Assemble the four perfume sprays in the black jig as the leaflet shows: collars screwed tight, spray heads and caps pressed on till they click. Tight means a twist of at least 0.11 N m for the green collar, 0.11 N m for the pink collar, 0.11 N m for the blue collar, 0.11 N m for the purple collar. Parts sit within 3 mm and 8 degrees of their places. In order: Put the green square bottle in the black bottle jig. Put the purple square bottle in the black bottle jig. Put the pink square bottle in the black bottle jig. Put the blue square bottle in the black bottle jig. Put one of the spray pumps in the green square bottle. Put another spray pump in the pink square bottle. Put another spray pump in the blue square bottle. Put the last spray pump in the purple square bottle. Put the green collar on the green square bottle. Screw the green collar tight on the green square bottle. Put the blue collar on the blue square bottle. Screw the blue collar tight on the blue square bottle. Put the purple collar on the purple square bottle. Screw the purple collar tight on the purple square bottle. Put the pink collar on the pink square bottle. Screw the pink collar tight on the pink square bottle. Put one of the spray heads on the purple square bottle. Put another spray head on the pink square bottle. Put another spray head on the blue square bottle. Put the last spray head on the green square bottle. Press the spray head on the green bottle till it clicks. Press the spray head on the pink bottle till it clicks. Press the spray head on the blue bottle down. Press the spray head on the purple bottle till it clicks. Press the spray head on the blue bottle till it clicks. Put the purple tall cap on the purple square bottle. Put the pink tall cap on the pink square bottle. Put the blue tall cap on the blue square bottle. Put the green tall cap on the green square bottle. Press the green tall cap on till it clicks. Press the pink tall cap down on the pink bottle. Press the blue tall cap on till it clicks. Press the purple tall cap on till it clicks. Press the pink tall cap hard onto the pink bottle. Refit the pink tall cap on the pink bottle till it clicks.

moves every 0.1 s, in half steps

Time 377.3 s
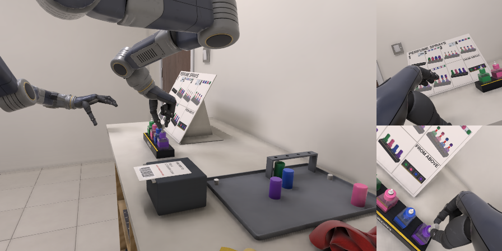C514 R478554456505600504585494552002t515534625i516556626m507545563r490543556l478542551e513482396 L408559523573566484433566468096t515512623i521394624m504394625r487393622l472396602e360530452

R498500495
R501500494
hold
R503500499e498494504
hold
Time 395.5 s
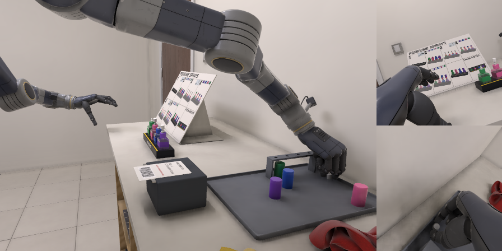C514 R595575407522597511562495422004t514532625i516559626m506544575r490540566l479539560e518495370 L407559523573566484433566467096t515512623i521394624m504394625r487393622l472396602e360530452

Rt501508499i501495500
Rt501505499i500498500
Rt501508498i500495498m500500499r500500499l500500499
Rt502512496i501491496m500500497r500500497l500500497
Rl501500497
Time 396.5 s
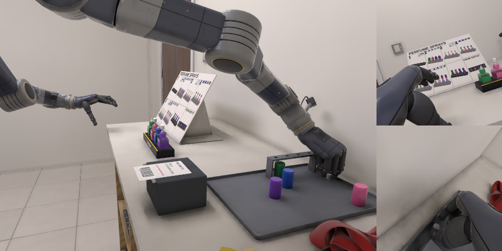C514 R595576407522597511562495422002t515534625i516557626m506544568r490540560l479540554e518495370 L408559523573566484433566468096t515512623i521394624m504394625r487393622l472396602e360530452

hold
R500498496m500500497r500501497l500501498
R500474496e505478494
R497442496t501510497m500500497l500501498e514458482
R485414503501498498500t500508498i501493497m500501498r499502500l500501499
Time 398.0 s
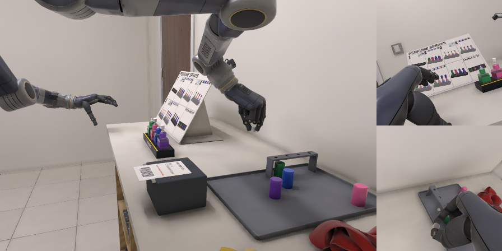C514 R544549432517597519586494450001t514535624i516558626m507544563r490543556l478542551e522476363 L408559523573566484433566468096t515512623i521394624m504394625r487393622l472396602e360530452

R390492555500472500500t501509498i501491497e498504546
R390494555500472500500t501508498e496502554
R390496555500472500500t501507498i501492498m500500501r500500501e492508562
R391498553500472500500t501505498i501494498m500500502r500499502l501499501e487512568
R391498553499472502500t501505499m500500503r500499503l501499502e481510574 Le497498505
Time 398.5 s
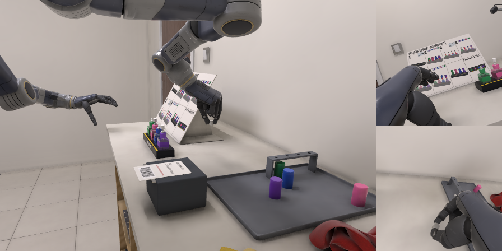C514 R514548448512597522597494475002t514534625i516558626m507544564r490542558l478541552e520477378 L408559523573566484433566468096t515512623i521394624m504394625r487393622l472396602e360530452

R391498553499474502500m500500503l501499502e476512580
R390498555502476501500r500500502l501499502e471512582
R391498553502478501500e463514582
R396500551500480500500e457514581
R406502545500484500500e455516573
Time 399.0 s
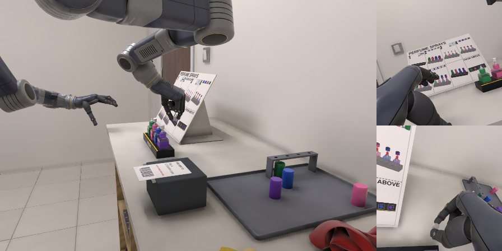C514 R485548463507597524600494495002t515534625i516557625m507544567r490542560l479540554e511480400 L408559523573566484433566468096t515512623i521394624m504394625r487393622l472396602e360531452

R419504539500488500500e456514563
R439510529500492500500e461516547
R458512521502494501500e472510533
R477508508e485508515
hold
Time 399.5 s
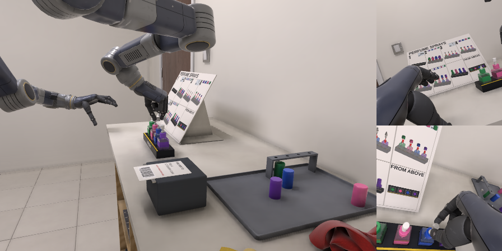C514 R472550469505597525600494501002t515534625i516557625m507544567r490542560l479540554e502484411 L408559523573566484433566467096t515512623i521394624m504394625r487393622l472396602e360530452

R501500498500500500500t500507498m500500501
hold
hold
hold
hold
R502498496
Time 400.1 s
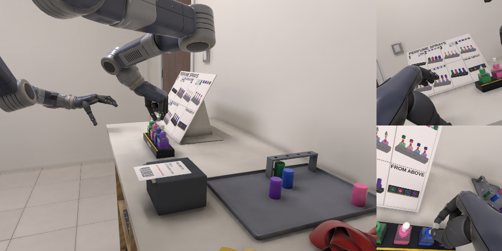C514 R473550469505597525600494501002t514534625i516558626m507544568r490542560l479540554e502484411 L408559523573566484433566467096t515512623i521394624m504394625r487393622l472396602e360530452

R503498495
hold
hold
hold
R498506499
R497512501
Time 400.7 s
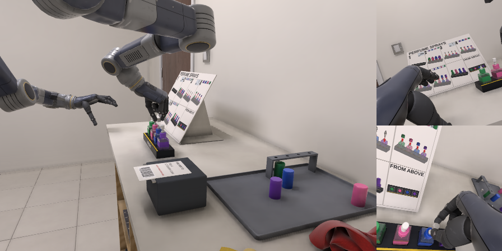C514 R473551469505597525600494501002t514534625i516558626m507544568r490542560l479540554e502484411 L408559523573566484433566468096t515512623i521394624m504394625r487393622l472396602e360530452

R498512499498500499500
R499508497
R499504497
R496502498
R499502497
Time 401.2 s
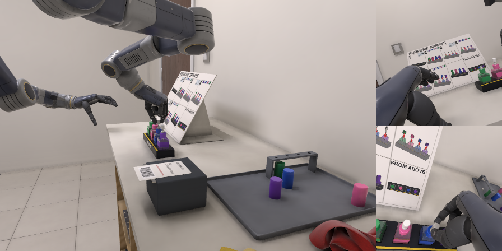C514 R472553469506597524600494501002t514534625i516558626m507544568r490542560l479540554e502485412 L408559523573566484433566468096t515512623i521394624m504394625r487393622l472396602e360530452

hold
hold
R504498497
R503500499
R500500500
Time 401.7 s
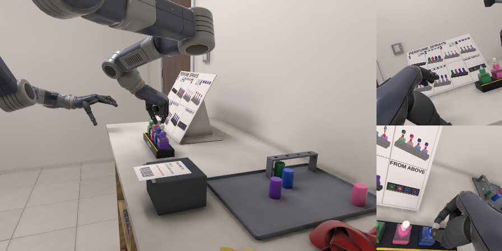C514 R473553469506597524600494501002t514534625i516558626m507544568r490542560l479540554e502486411 L408559523573566484433566468096t515512623i521394624m504394625r487393622l472396602e360530452

R497500501
R496498500
hold
R498500495
hold
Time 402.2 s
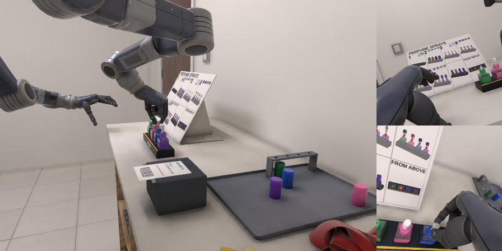C514 R472554469506597524600494501001t514534625i516558626m507544568r490542560l479540554e502486412 L408559523573566484433566468096t515512623i521394624m504394625r487393622l472396602e360530452

R501500494
R502500496
R504500497
R503500499
R498500499
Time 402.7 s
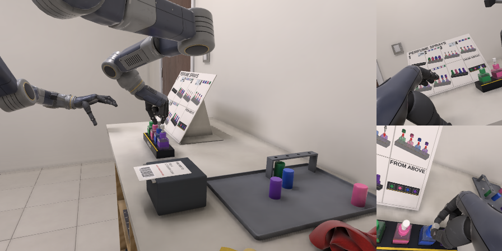C514 R473554469506597524600494501001t514534625i516558626m507544568r490542560l479540554e502486411 L408559523573566484433566468096t515512623i521394624m504394625r487393622l472396602e360530452

R498500499
hold
hold
Rt501504499i501495499
Rt500501500i500498500
Rt500499500i500501500
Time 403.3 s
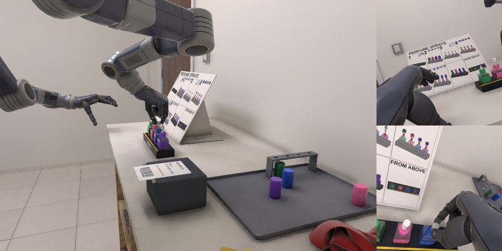C514 R473554469506597524600494501002t514534625i516558626m507544568r490542560l479540554e502486412 L408559523573566484433566468096t515512623i521394624m504394625r487393622l472396602e360530452

Rt500498500i500502500
Rt500497500i500504500
Rt500496500i499505500
Rm500500502r500500502l500500502
Rm500499504r500498503l500499503
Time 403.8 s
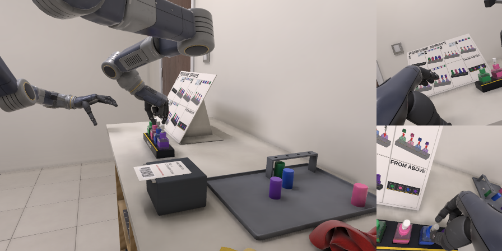C514 R473554469506597524600494501009t514529625i515563626m507544568r490542561l479540555e502486412 L408559523573566484433566468096t515512623i521394624m504394625r487393622l472396602e360530452

Rt501500499r500499504l500498503
Rm499499503r500499503l500499502
Rm499500502r500500502l500500502
Rm500500502r500500502
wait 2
R500494496
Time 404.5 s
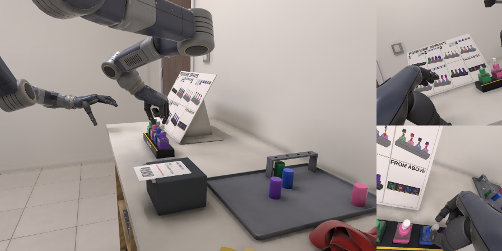C514 R473554469506597524600494501009t515529624i515564626m507543574r490540566l478539559e502486412 L408559523573566484433566468096t515512623i521394624m504394625r487393622l472396602e360530452

R505474491502498501500e510480494
R516456482506496501500
R550464461509492500500
R584484443511490501500t500501500e567472402
R601494433512488502500e571464374
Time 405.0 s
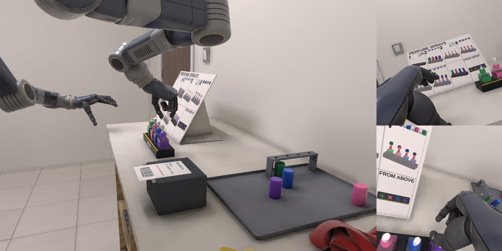C514 R483547462504595530600494506009t515529624i515564626m507543574r490540566l478539559e512480399 L407559524573566484433566467096t515512623i521394624m504394625r487393622l472396602e360531452

R604496431514486503500e559466355
R604496431515484501500e545462341
R604496431517484502500i500499499e524464330
R603496430518484505500e501468326
R604496431518482505500i500499500e480466336
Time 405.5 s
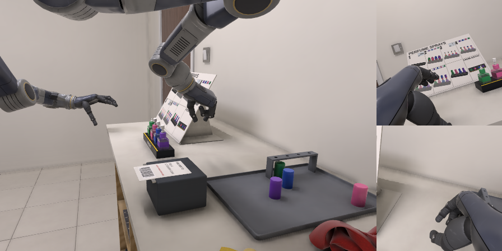C514 R509546446497591542598495518008t515530624i515563625m507543574r490540566l478539559e522470355 L408559523573566484433566467096t515512623i521394624m504394625r487393622l472396602e360530452

R605498429519482503500e465470357
R607498430520482504500e456478377
R606500432520482506500t500501500
R606500432519482508500
R606500432519482508500
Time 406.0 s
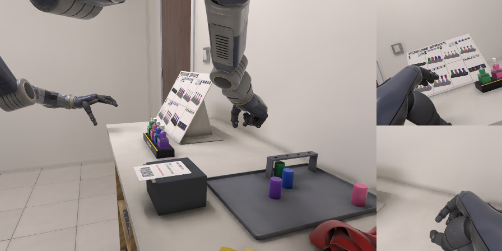C514 R540546426483581556593495536007t515531624i515563626m507543574r490540566l478539559e511464324 L408559523573566484433566468096t515512623i521394624m504394625r487393622l472396602e360530452

R606500432519482508500
R605500433516484508500
R602504436516484508500e514534516
R590526446514486507500
R575552451511488506500
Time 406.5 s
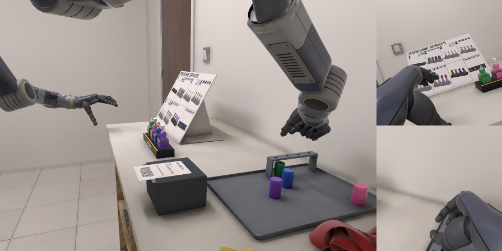C514 R568549409468571563587496549007t515531624i515563626m507543574r490540566l478539559e512472324 L408559523573566484433566468096t515512623i521394624m504394625r487393622l472396602e360530452

R550570465509490505500
R529578479507492504500
R512570490505496503500
R505554496502498501500e497568535
R499532497
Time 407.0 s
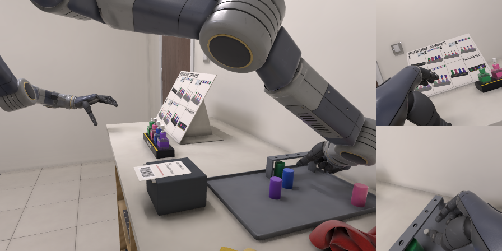C514 R576566404461565565584496555007t515531624i515563626m507543574r490540566l478539559e514494336 L408559523573567484433566468096t515512623i521394624m504394625r487393622l472396602e360530452

hold
R499498497
hold
hold
hold
hold
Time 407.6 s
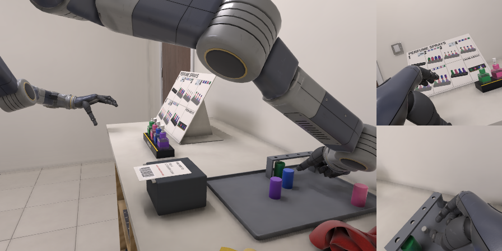C514 R576569404461566565584496555007t515531624i515563626m507543574r490540566l478539559e514496336 L408559523573566484433566468096t515512623i521394624m504394625r487393622l472396602e360530452

R496496500
hold
R496498500
hold
hold
R492508511502500501500
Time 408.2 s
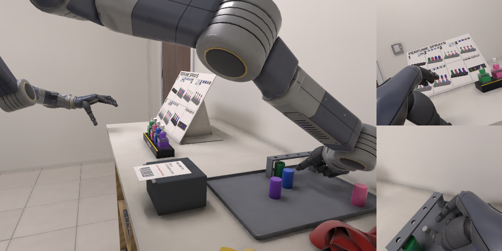C514 R576569404461566565584496555007t515531624i515563626m507543574r490540566l478539559e514495336 L408559523573566484433566468096t515512623i521394624m504394625r487393622l472396602e360530452

R485520524
R482526529
R483524527
R483520523
R486514518501500498500
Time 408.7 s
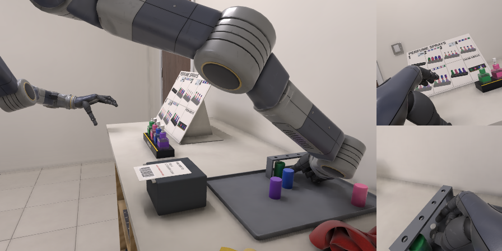C514 R572575411461565565584496555007t515531624i515563626m507543574r490540566l478539559e513500339 L408559523573566484433566468096t515512623i521394624m504394625r487393622l472396602e360530452

R491508509
hold
hold
Rt500503500i501495500
Rt500504500i501494500
Rt499504500i500494500
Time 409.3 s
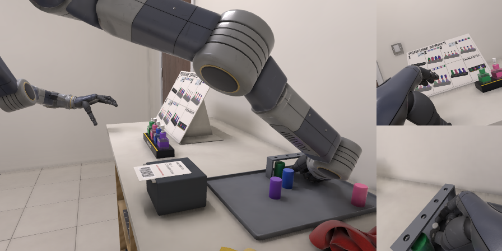C514 R571576412461565565584495555003t516533624i516559626m507543574r490540566l479539559e513501340 L408559523573566484433566468096t515512623i521394624m504394625r487393622l472396602e360530452

Rt499504500i500494500
Rt500503499i501495498
Rt500508497i502492496m500500498r500500498l500500498
Rt500510497i502491496m500500497r500500497l501500497
Rt500508498i501493498m500500497r500500497
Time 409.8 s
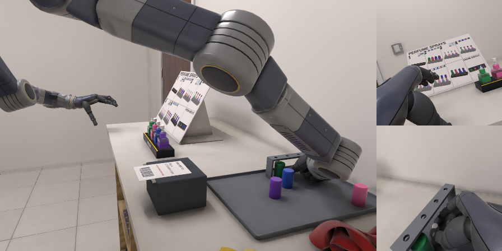C514 R571576412461565565584495555001t516534624i517557625m507543572r490540564l479539557e513501340 L408559523573566484433566468096t515512623i521394624m504394625r487393622l472396602e360530452

Rt500508498m500500497r500500497l501501497
Rm500500497r500500497
Rm500500497r500500497l500500498
Rm500500497r500500497l500500498
hold
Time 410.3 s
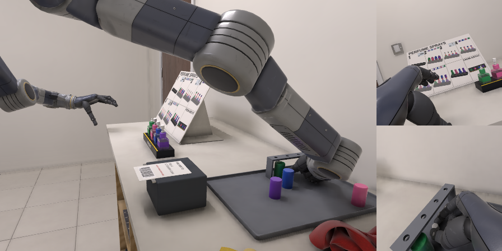C514 R571576412461565565584495555001t516534624i516557626m507543567r490540560l479540554e513501340 L408559523573566484433566468096t515512623i521394624m504394625r487393622l472396602e360530452

R499494497t499504498i500496498m500500497r500501498l500501499
R508476481m500501499
R518450466r500501500
R520422463t501505499m500500501l500500501
R510402472
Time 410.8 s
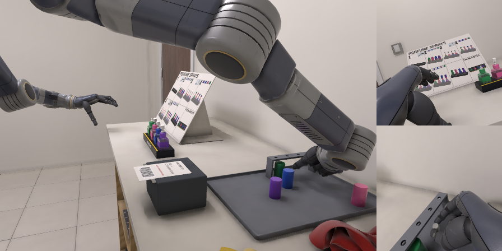C514 R574569408461565565584495555002t515533624i516557625m507544566r490541558l479541553e514494335 L408559523573566484433566468096t515512623i521394624m504394625r487393622l472396602e360531452

R480402503i501495499
R446418537500496500500t501506498i501494498
R422448563500494500500t501507498i501492498m500501499r499501499l500501499
R409472574502494501500t501508498i501491497m500501498r499501498l500501498
R403488578502494501500t501510498i502490497m500501498
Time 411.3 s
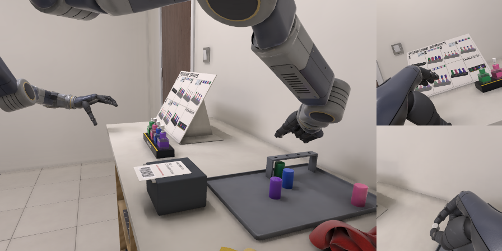C514 R560549417459565564582496557002t516534624i516557625m507545565r490542558l478541553e512478325 L408559523573566484433566468096t515512623i521394624m504394625r487393622l472396602e360530452

R403494578500492500500t501511497i502490496m500500498r500501498
R404496579500492500500t501509497i501491497
R403498580500490500500t500505498i500495498
R402498579501490498500t500504499i500496499m500500501r500500501l501500501
R403496578501490498500m500500502r500499502
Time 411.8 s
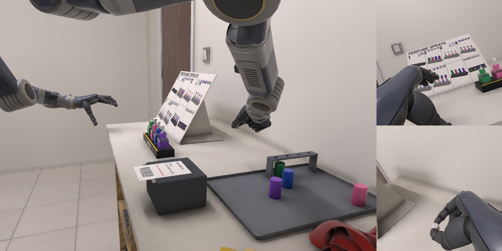C514 R534549439454565560577495563002t515534624i516557625m507545564r490543556l478541552e514478329 L408559523573566484433566468096t515512623i521394624m504394625r487393622l472396602e360530452

R404496576502490501500m500499503r500499502l501499502
R404498579502490501500r500499502
R404498579500492500500
R404498579500492500500
R403498578500490500500
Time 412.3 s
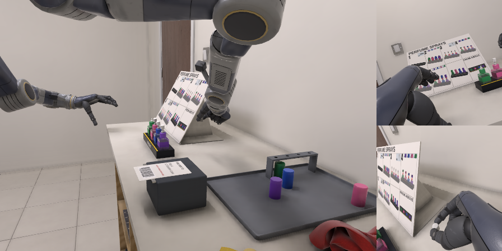C514 R508549460449565556571496570002t515534624i516558626m507544566r490541559l479540554e519483343 L408559523573566484433566468096t515512623i521394624m504394625r487393622l472396602e360531452

R404498576500490500500
R404498576500492500500
R405498577501492498500
R405498577501494498500e495520599
R409498574500494500500e488516600
